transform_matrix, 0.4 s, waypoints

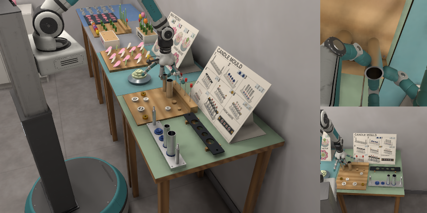R 565 -119 83, 0 1 -100, 82 58 1, 23, tips 0 -19 133, 112 -37 129, 12 16 133, -11 15 133, -113 -37 129. Camera -177 -1219 799, 45 69 -56, 84 -54 0
matrix: -0.577 0.817 0.002 0.565 0.817 0.577 0.006 -0.119 0.003 0.005 -1.000 0.083; gripper: 0.023; thumb: 0.000 -0.019 0.133; index: 0.112 -0.037 0.129; middle: 0.012 0.016 0.133; ring: -0.011 0.015 0.133; little: -0.113 -0.037 0.129

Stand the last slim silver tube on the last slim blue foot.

matrix: -0.570 0.822 -0.003 0.564 0.822 0.570 -0.002 -0.119 0.000 -0.003 -1.000 0.086; gripper: 0.007; thumb: 0.000 -0.015 0.130; index: 0.106 -0.034 0.135; middle: 0.009 0.013 0.130; ring: -0.009 0.013 0.130; little: -0.106 -0.034 0.135
